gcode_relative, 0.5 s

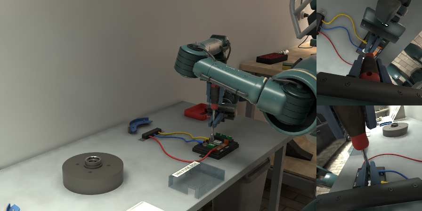R 427 4 101, -17 94 -29, 98 18 0, 7. L 428 1 196, 0 0 -100, -93 -37 0, 33. Base. Camera -339 1278 652, 60 -74 -31, -77 -64 2

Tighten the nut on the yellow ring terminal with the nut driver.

T1 G91 G1 X0.0 Y0.0 Z0.0 A0.0 B0.0 C0.0 S7.3
T2 G91 G1 X0.0 Y0.1 Z0.0 A0.3 B-0.3 C-61.4 S0.0
